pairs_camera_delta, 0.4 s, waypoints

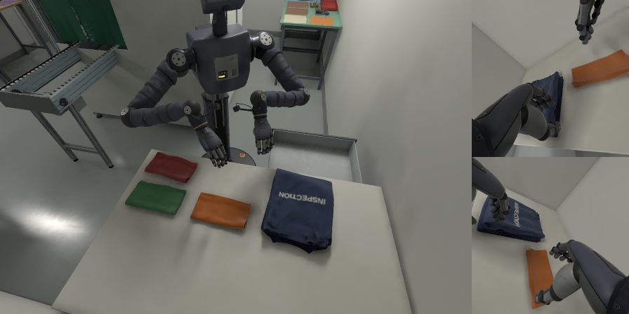R -78 -2 954, 9 73 68, 62 49 -61, 85, tips 15 -3 124, 21 96 125, 4 96 125, -12 97 122, -27 95 107. L 106 -39 1035, 3 75 66, -16 -64 75, 35, tips 15 -22 125, 21 -72 126, 4 -72 125, -13 -73 122, -27 -75 109. Base. Camera 1767, -1 -66 -75

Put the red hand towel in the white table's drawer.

R: position x=+1 y=+0 z=+0 rotation rx=+0.0 ry=+0.0 rz=+0.0 thumb thumb_x=+0 thumb_y=+0 thumb_z=+0 index index_x=+0 index_y=+0 index_z=+0 middle middle_x=+0 middle_y=+0 middle_z=+0 ring ring_x=+0 ring_y=+0 ring_z=+0 little little_x=+0 little_y=+2 little_z=-1 | L: position x=+0 y=+0 z=+0 rotation rx=-0.1 ry=+0.0 rz=+0.0 grip=-1 thumb thumb_x=+0 thumb_y=+1 thumb_z=+0 index index_x=+0 index_y=+0 index_z=-1 little little_x=+0 little_y=+0 little_z=+0 | base forward=-41 left=+5 turn_left=-14.2
